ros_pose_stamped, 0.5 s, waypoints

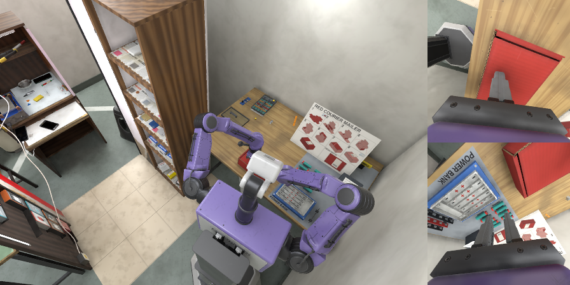R 457 -75 303, 49 -8 -87, 48 85 19, 26. L 484 147 228, -1 -5 -100, 100 -4 -1, 0. Base. Camera -243 -63 1442, 48 33 -82, 56 -83 0
right_pose: {position: {x: 0.4569, y: -0.0755, z: 0.3025}, orientation: {x: 0.268, y: 0.928, z: 0.030, w: 0.256}}
right_gripper: {position: 0.0258}
left_pose: {position: {x: 0.4840, y: 0.1469, z: 0.2284}, orientation: {x: 0.720, y: 0.694, z: -0.019, w: 0.014}}
left_gripper: {position: 0.0000}
base: {forward: 0.0000, left: 0.0000, turn_left: 0.000}

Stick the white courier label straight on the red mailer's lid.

right_pose: {position: {x: 0.4573, y: -0.0751, z: 0.3022}, orientation: {x: 0.267, y: 0.928, z: 0.028, w: 0.257}}
left_pose: {position: {x: 0.5133, y: 0.1592, z: 0.2584}, orientation: {x: 0.686, y: 0.728, z: -0.014, w: 0.011}}
left_gripper: {position: 0.0001}
